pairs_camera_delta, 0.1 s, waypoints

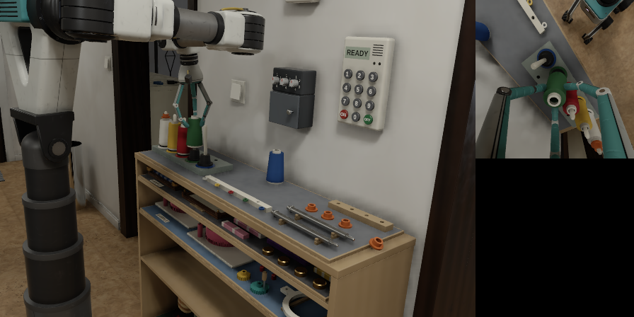R -148 -122 1513, 5 93 37, -88 -14 46, 41, tips 0 -25 199, 24 14 199, -23 14 199. Base. Camera 477, 3 -96 -28

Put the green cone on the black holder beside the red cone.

position x=-1 y=+37 z=+11 rotation rx=+0.2 ry=+0.0 rz=+0.0 grip=-14 thumb thumb_x=+0 thumb_y=+15 thumb_z=-4 index index_x=-22 index_y=-12 index_z=-8 middle middle_x=+22 middle_y=-12 middle_z=-7 | base forward=+0 left=+0 turn_left=+0.0
